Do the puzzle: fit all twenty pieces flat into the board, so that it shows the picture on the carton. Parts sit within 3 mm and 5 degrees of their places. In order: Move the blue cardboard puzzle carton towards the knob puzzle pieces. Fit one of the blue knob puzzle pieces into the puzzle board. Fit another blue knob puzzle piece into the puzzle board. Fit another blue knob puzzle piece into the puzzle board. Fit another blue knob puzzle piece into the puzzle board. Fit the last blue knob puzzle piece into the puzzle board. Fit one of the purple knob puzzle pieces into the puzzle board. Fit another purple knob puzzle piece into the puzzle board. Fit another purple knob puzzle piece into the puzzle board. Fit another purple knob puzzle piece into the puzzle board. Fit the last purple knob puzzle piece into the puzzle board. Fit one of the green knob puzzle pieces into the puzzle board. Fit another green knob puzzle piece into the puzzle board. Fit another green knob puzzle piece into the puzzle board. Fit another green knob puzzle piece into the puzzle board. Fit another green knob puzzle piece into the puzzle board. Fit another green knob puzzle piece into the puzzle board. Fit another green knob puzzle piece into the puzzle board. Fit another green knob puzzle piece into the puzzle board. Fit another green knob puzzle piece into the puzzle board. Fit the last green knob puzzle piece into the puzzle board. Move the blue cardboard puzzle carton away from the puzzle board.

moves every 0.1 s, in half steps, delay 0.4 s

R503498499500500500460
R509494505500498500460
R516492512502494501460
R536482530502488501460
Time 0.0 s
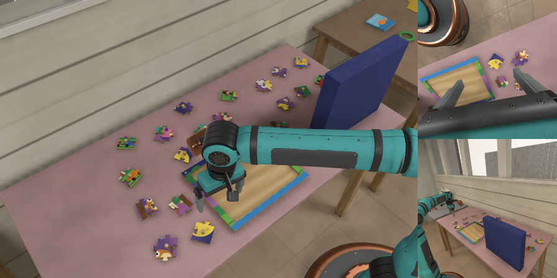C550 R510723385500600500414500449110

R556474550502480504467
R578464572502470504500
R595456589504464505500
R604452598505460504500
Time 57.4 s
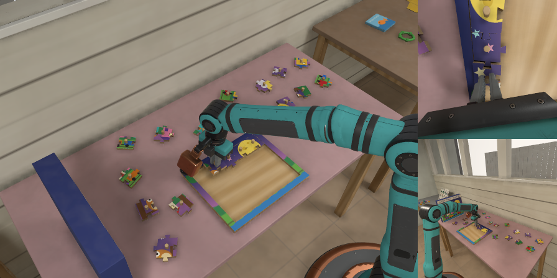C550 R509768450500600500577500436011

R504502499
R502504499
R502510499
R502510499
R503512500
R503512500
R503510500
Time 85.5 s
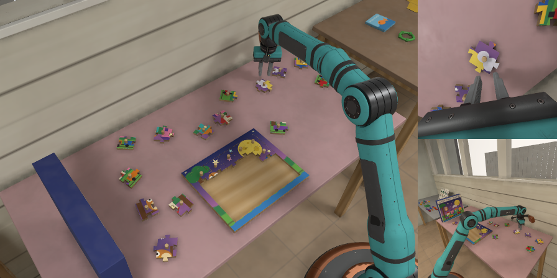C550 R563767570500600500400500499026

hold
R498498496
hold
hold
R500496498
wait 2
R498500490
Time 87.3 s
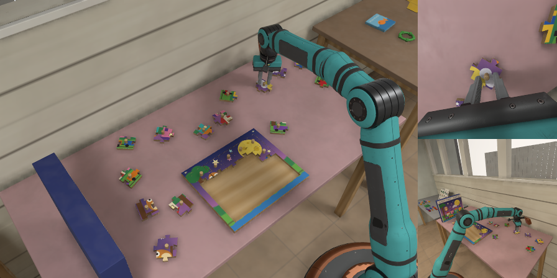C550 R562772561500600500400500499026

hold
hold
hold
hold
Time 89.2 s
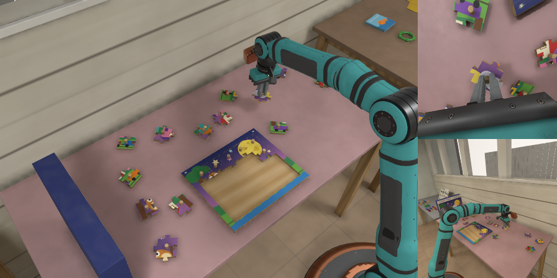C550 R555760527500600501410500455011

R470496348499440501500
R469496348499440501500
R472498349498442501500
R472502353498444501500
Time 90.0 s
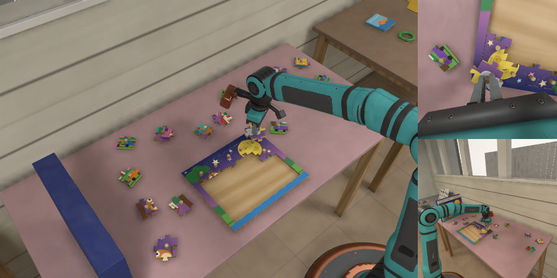C550 R545760477500600501458501409011

R495540475498490500500
R498526490
R501512496
hold
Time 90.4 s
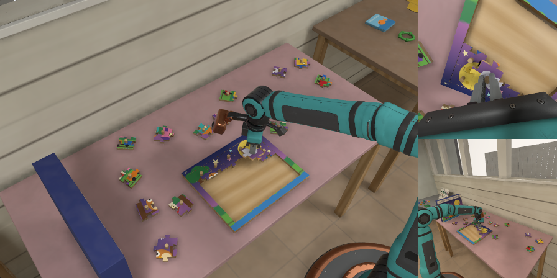C550 R542764459500600500482500402011

hold
hold
hold
hold
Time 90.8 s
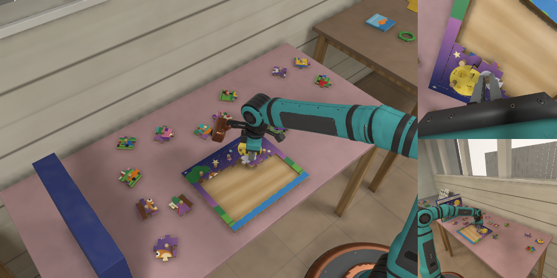C550 R541768457500600500485500401011

hold
R504498501
hold
hold
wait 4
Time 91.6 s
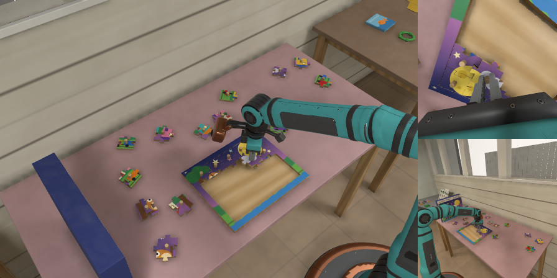C550 R541768457500600500485500401011

R500502498
R500506498
R502510498
R502512500
R502512500
R502512500
R502508500
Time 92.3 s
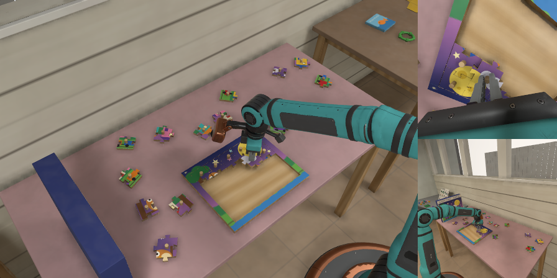C550 R541769457500600500485500401011

R502504500
R502498500
hold
hold
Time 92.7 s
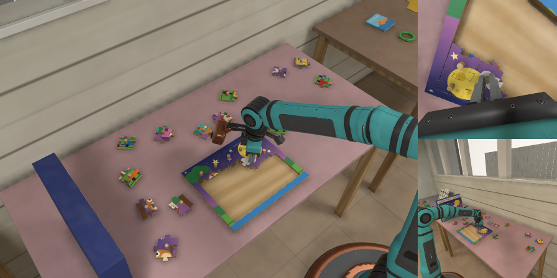C550 R541772457500600500485500401011

hold
hold
hold
R502498500500500500515
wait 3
R502494498
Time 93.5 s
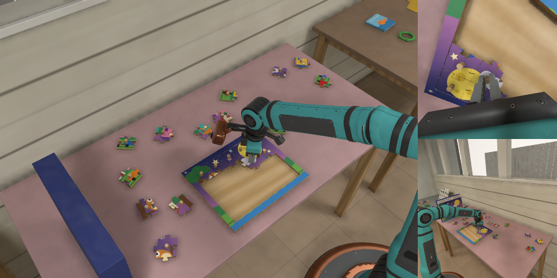C550 R541772457500600500485500401012

R502484500
R503470504
R507454521500498500500
R513442543500496500500
R523448582500494500500
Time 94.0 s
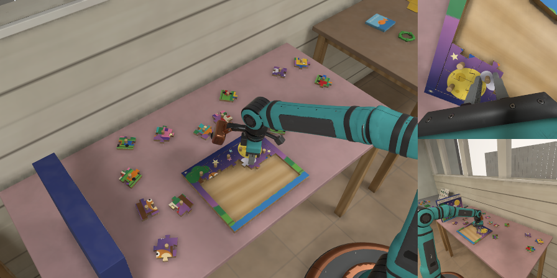C550 R541772457500600500485500401026

R531460615500490500500
R538478642500488500500
R542488656502488500500
R543494662502488500500
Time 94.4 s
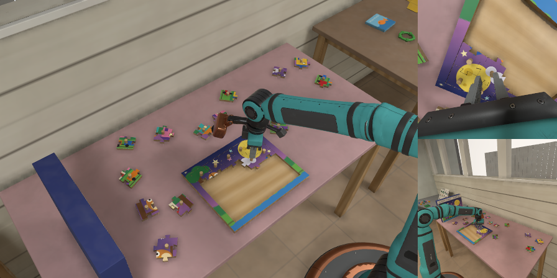C550 R542765461500600500486500401026

R544498665502488500500
R544498663502486500500
R543498664502486500500
R544498665502486498500
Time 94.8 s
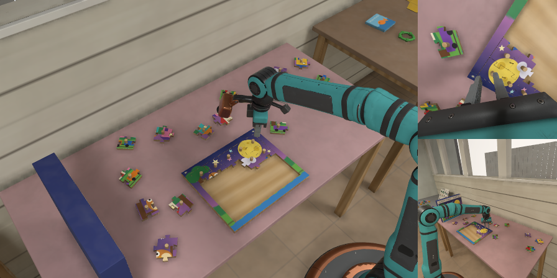C550 R548761484500600499492499400026

R544498665502486498500
R543500664502486498500
R544498663502486500500
R542498664502488500500
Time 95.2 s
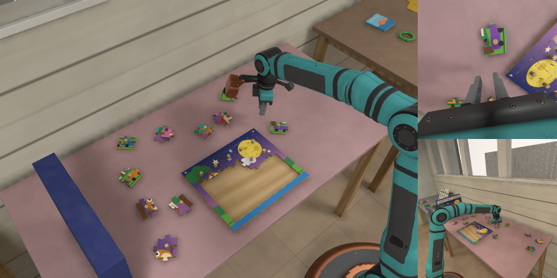C550 R555761511499600500500500400026

R543498663500488500500
R542502664500488500500
R542506661502486500500
R539514650502488500500
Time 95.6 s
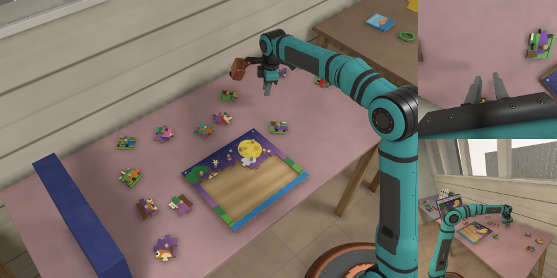C550 R562761538500600500508500400026

R535522630502488498500
R525528597
R516528562
R508518532502498500500
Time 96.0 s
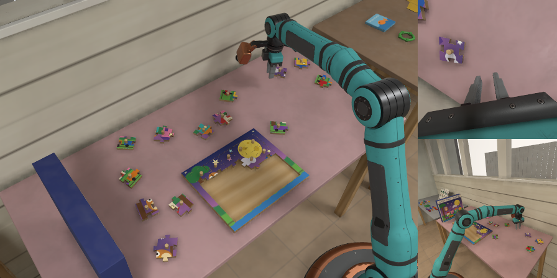C550 R568761565499600499515499401026

hold
hold
hold
hold
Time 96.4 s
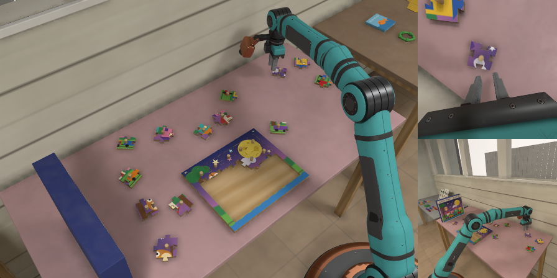C550 R573766581500600499519499402026

hold
R497496495
hold
R497496495
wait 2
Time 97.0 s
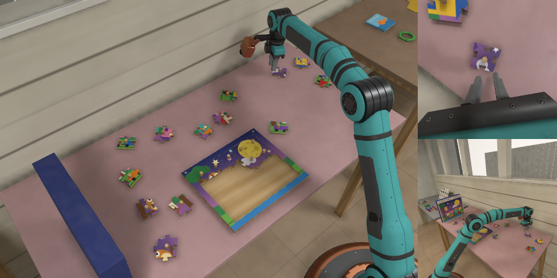C550 R573767582500600500519500402026

R508500500
R520504500
R540516504
R552526504
R548530505
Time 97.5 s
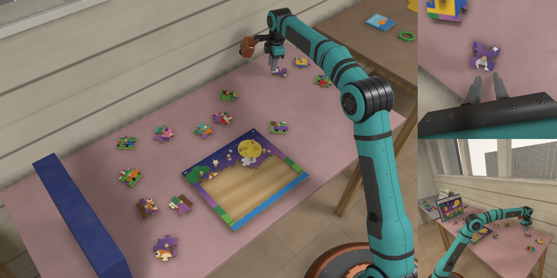C550 R573767582500600500519500402026

R536526505
R518516501
hold
hold
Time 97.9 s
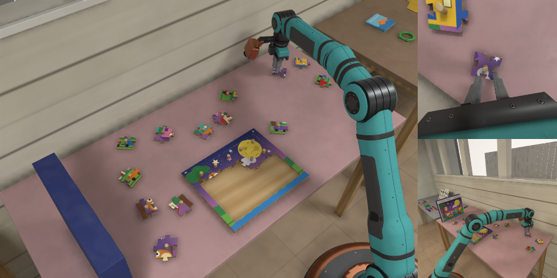C550 R579770583500600500519500402026

R500496498500500500474
hold
hold
hold
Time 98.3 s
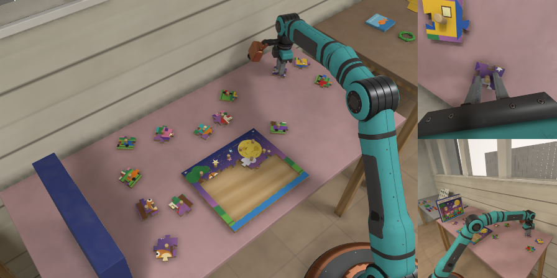C550 R582773583500600500519500402026

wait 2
R499484496
R497468493500502498500
R492446480500508498500
R485432462500516500500
R474436430500530500500
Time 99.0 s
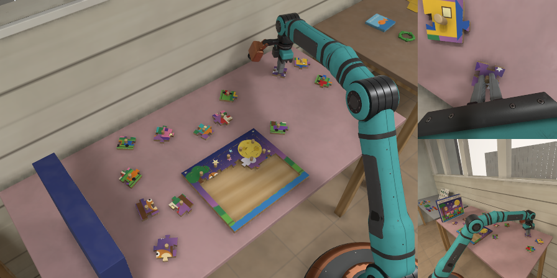C550 R582773584500600500519500402010

R463450401500542500500
R454468376500552500500
R449480363500558500500
R444490357500560500500
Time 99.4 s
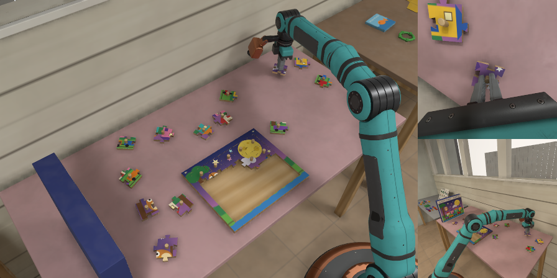C550 R581767581500600500516500401010

R446494357500562500500
R444496356500562500500
R445494358501562502500
R445494356501562502500
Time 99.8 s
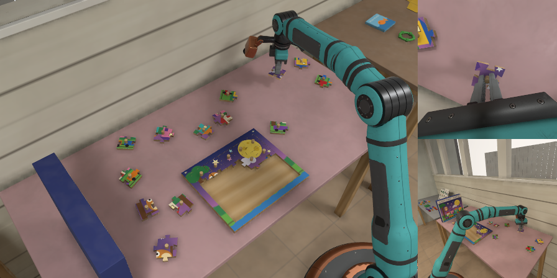C550 R574761564500600500489500401010

R446496357500562500500
R446496357498560501500
R448498359498560501500
R448496359499560501500
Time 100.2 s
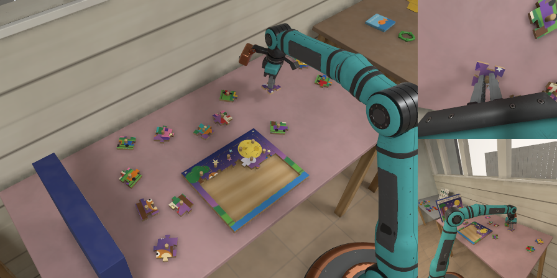C550 R565760541500600500455500411010

R449496359500562500500
R447496360500562500500
R447496361500562500500
R447498359499560502500
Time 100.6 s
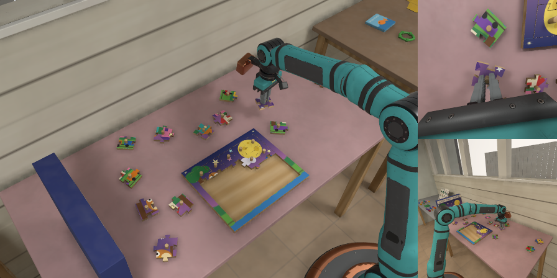C550 R556760517500600500427500432010

R448498359497560501500
R448498360497560501500
R449498361498560502500
R448500364500560500500
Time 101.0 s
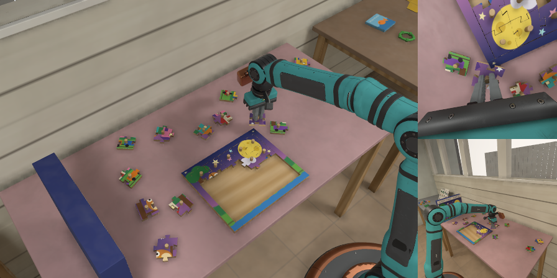C550 R548760495500600501408501461010

R450506367500558500500
R456520386500550500500
R466536407498540500500
R480542441498526500500
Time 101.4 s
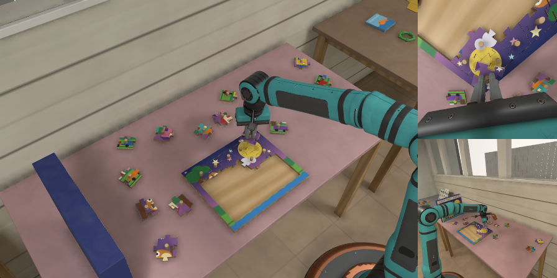C550 R539760472500600500400500495010

R490540468
R497526489
hold
R502502499
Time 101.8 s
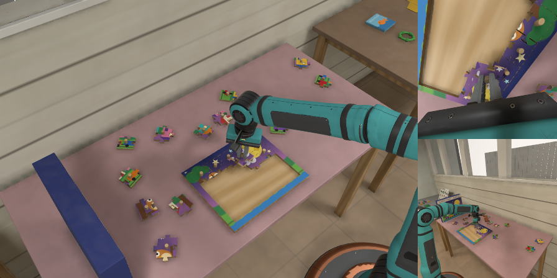C550 R531763452501600501403500525010

hold
hold
hold
hold
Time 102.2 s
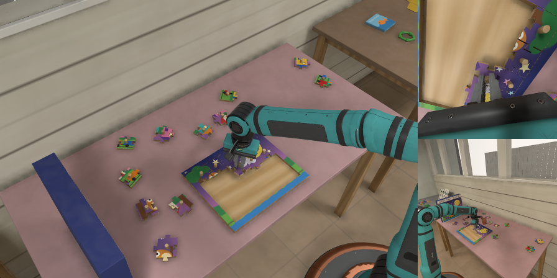C550 R530769448501600500405501530010

R504498501
R507498502
hold
R504496501501502502500
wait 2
R502498499500500500500
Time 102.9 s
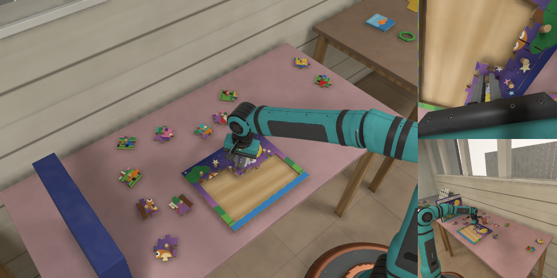C550 R530769448501600500405500530010

hold
R500498500
R500500500
R500504500
R502508499
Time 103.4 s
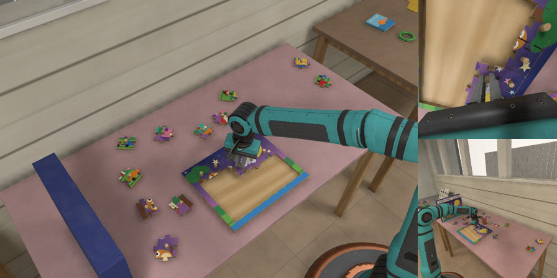C550 R530769448500600500405500531010

R502510499
R502512499
R502496499
hold
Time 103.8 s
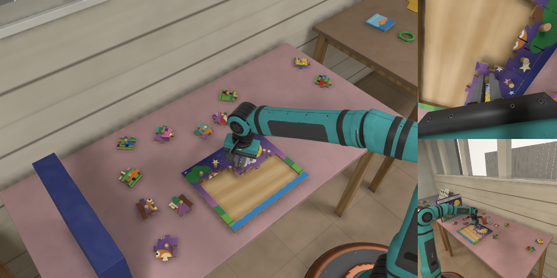C550 R530769448500600500405500531010

hold
hold
R502498499
hold
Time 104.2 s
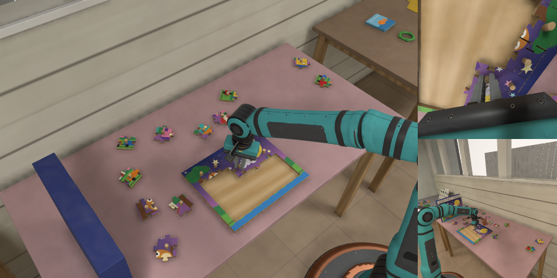C550 R530771448500600500405500531010

hold
R502494499
R502492499
R502490499
R502490499
hold
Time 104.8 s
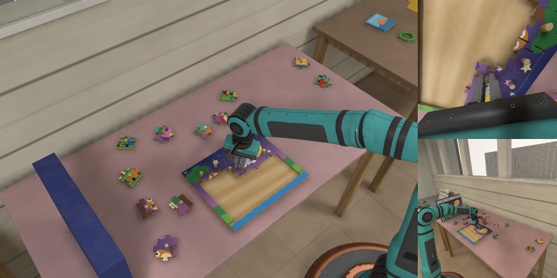C550 R530770448500600500405500531010

R501496497
R503502497
R503506497
R502510499
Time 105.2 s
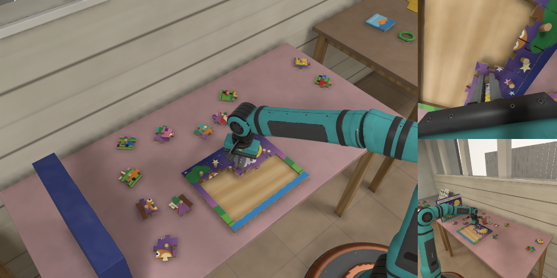C550 R530769448500600500405500531010

R502512499
R502512499
R502512499
hold
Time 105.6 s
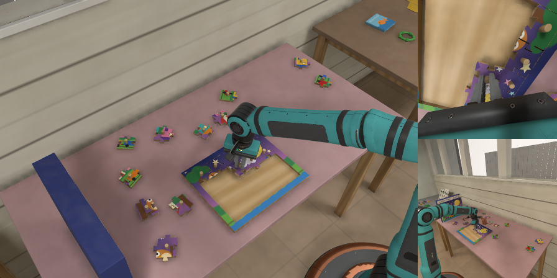C550 R530769448500600500405500531010

hold
hold
R502502499500500500516
hold
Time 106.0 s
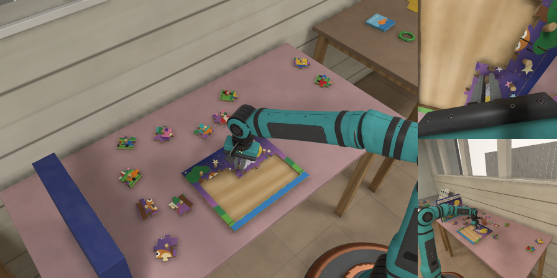C550 R530772448500600500405500531010

hold
hold
R502494499
R502482499
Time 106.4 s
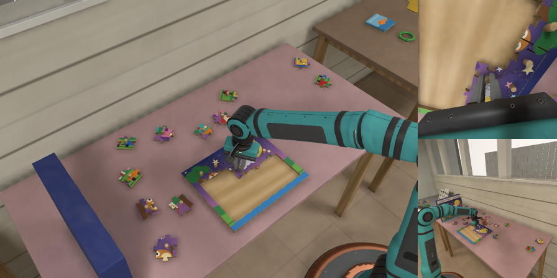C550 R530772448500600500405500531021

R498464494500498500500
R489444485500494500500
R471438468500488500500
R447448445500480500500
R426466420500472500500
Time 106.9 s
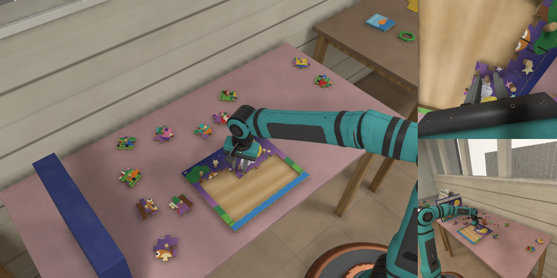C550 R530771448500600500405500531026

R408480402500464500500
R398490390498460500500
R391494385498458502500
R391498383498458502500
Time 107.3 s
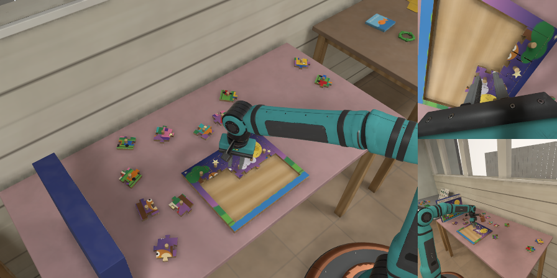C550 R524763442500600500403500524026

R390498383500458502500
R389498383498458502500
R388498382498458502500
R389500382498458502500
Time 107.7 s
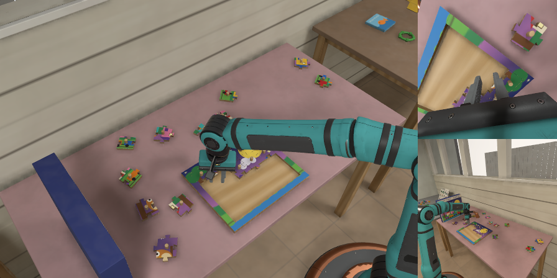C550 R507761425501600500400501502026

R390502383500458500500
R395508388500458500500
R404516400499464502500
R424526419497470501500
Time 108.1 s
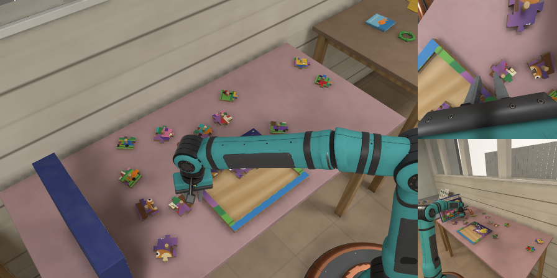C550 R489761406500600500403500478026

R450530446497480501500
R473526469
hold
R497504494
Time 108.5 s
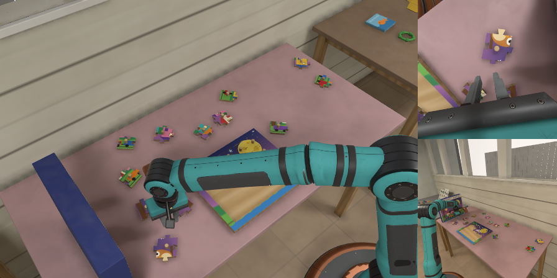C550 R472763388501600501410501456026

hold
hold
R502498501
R503498499
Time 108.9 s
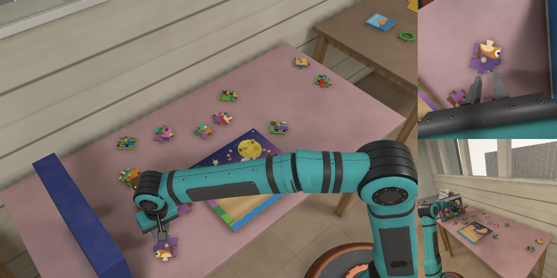C550 R467767383501600500413501450026

R507500492
R512502484
R521512468
R526524458
R525530459
